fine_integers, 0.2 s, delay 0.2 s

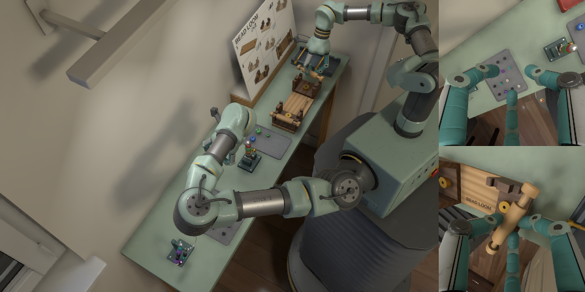R 552 -243 100, -10 35 -93, 6 -93 -36, 22, tips 0 -22 146, 14 11 144, -14 11 144. L 405 324 261, 35 11 -93, 34 -94 2, 42, tips 0 29 147, 25 -14 147, -25 -14 146. Base. Camera -197 658 1309, 49 -27 -83, -62 -78 -11
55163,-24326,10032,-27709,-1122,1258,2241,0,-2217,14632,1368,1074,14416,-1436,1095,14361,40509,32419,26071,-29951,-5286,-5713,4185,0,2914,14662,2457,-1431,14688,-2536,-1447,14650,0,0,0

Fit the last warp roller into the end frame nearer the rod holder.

55039,-24236,8682,-26906,-4490,1091,750,0,-1543,14385,1211,717,14274,-1328,729,14254,40469,32430,26088,-29958,-5291,-5719,4189,0,2910,14665,2489,-1445,14697,-2544,-1402,14669,0,-1,0
